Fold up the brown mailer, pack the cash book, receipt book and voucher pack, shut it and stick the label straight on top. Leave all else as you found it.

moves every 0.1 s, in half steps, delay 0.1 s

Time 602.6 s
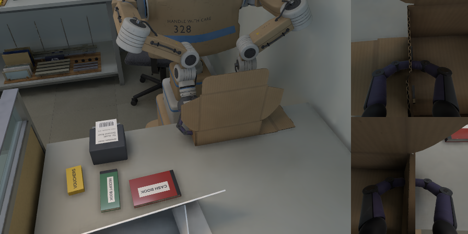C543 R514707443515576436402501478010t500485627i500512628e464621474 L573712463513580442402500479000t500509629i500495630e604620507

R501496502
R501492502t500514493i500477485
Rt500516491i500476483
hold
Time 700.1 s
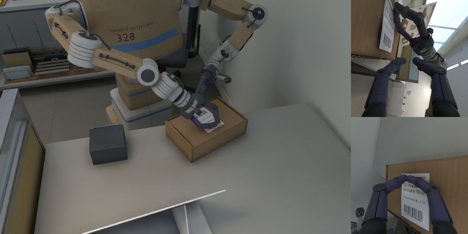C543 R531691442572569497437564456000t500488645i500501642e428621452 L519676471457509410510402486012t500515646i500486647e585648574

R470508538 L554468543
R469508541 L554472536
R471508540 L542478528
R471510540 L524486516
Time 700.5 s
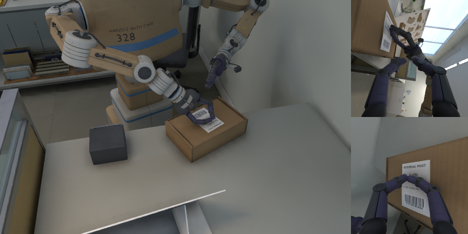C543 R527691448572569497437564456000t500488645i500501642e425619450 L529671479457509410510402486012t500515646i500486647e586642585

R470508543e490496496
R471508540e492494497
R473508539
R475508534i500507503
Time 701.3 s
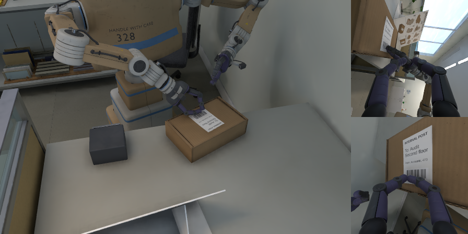C543 R519691461572569498437564456000t500488645i500502642e421616448 L532670481456508410510402486012t500515646i500486647e586640589

R526504457t500502500
R527504454i500507503
R527506456
R527506454
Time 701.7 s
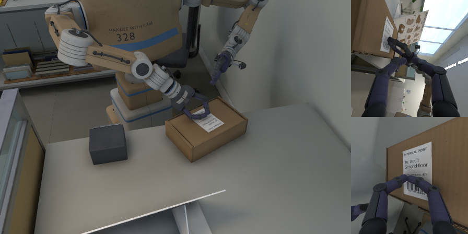C543 R524691453572570498437564457000t500488645i500502642e423618449 L532670481456508410510402486012t500515646i500486647e586640588

R527504454
R522506459
R518506469
R509506479
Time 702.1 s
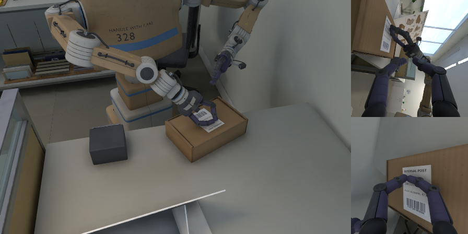C543 R530691445572570498437564457000t500488645i500501642e428620452 L532670481456509410510402486012t500515646i500486647e586640588

hold
hold
hold
R495502498 Lt500501500i500499500
R490482496t500500499i500510503 Lt500509500i500491500
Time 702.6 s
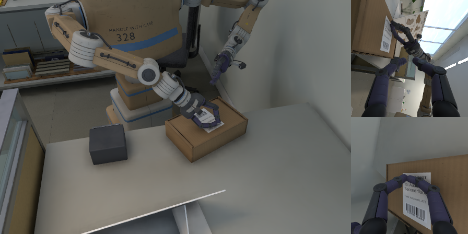C543 R532691442572570498437564457000t500488645i500501642e430621453 L532670481456508410510402486012t500515646i500486647e586640588

R477460490t500492500i500518504
R455442486t500485501i500521503
R431438479t500486501i500517502
R415442472t500493501i500509501
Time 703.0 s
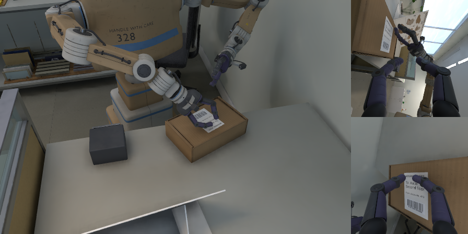C543 R527684440572570498437564457020t500480645i500517646e424616450 L532670480456508410510402486028t500523646i500478647e586640588

R407448469
R402450467t500501500i500501500
R405454470i500499500
R417458471t500502500e428470499
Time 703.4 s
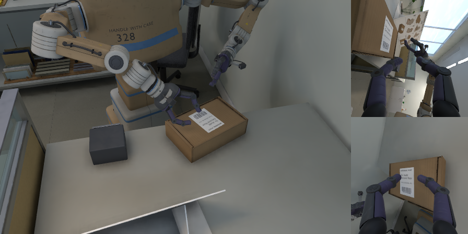C543 R509673434572569497437564457036t500473646i500526647e405608445 L532670481456508410510402486030t500524646i500477647e586640589

R434466477
R461480488i500499500
R483492496i500499500
Ri500499500
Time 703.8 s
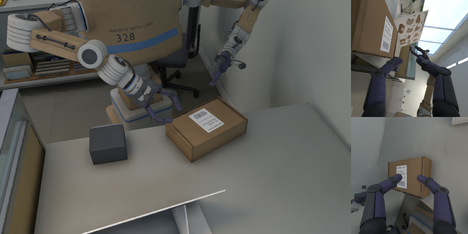C543 R495667429572569498437564457033t500475646i500525647e392603445 L532670481456508410510402486030t500524646i500477647e586640589

Rt500501500i500499500
Ri500499500
hold
hold
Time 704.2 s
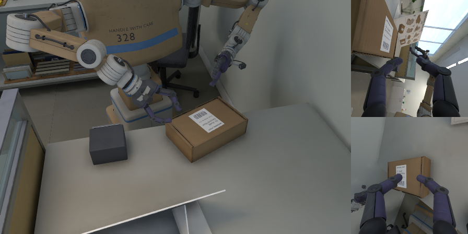C543 R495667429572570498437564457031t500476646i500524647e392603445 L532670481456508410510402486030t500524646i500477647e586640589

R496498502
hold
hold
hold
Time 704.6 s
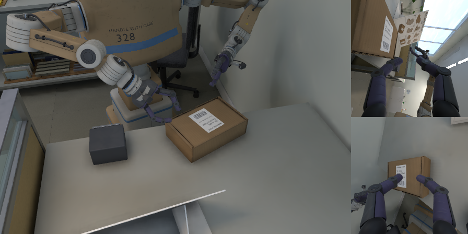C543 R495667429572570498437564457030t500476646i500523647e392603445 L532670481456508410510402486030t500524646i500477647e586640589

hold
hold
hold
hold
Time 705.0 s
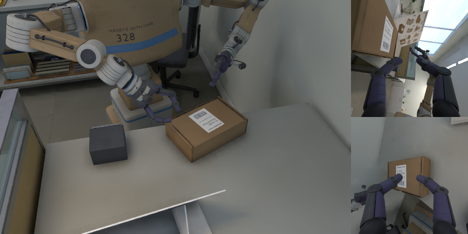C543 R495667429572570498437564457030t500476646i500523647e392603445 L532670481456508410510402486030t500524646i500477647e586640589

done
